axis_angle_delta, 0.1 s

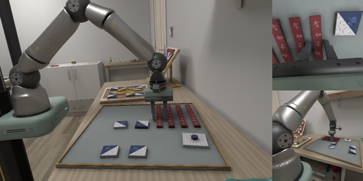R 605 -109 27, 0 -1 -100, -99 14 0, 34. Base. Camera 502 -781 337, 2 96 -27, 100 -4 -7

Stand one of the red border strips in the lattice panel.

position: 0.0 0.0 0.0; rotation: 0.00 0.00 -1.00 0.5; gripper: 2.0
base: 0.0 0.0 0.0
